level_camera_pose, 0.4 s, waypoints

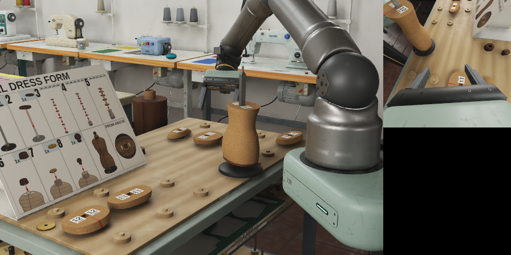R 73 360 1476, -23 71 -67, -94 1 33, 88. Base. Camera 492, 0 27 96, 100 1 0
R518590619477571433406501533088 B500500500

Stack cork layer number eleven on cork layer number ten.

R515602633461571441417500555088
